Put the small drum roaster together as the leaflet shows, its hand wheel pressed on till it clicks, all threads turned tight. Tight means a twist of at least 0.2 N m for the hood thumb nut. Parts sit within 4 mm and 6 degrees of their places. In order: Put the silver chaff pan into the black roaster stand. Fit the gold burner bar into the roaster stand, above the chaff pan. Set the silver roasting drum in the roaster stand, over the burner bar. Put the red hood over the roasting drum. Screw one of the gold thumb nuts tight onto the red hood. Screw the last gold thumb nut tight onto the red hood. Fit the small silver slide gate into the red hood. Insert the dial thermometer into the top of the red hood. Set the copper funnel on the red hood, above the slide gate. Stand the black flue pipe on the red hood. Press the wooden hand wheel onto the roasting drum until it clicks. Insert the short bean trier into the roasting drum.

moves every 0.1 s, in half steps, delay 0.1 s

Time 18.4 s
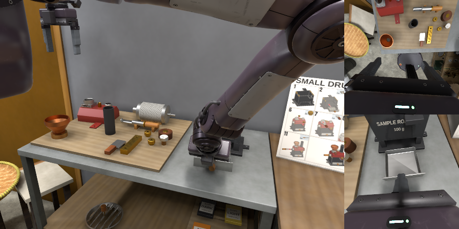C521 R535602413520574564595501470000e544497317 L414526448500600500590500457110e347439419

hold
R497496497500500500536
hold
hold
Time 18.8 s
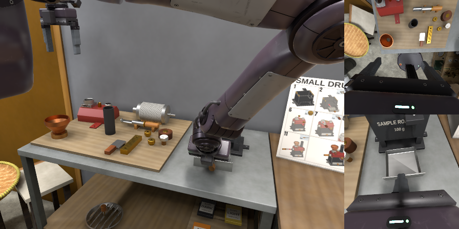C521 R535602413520574564595501470000e544497317 L414526448500600500590500457110e347439419

hold
hold
hold
hold
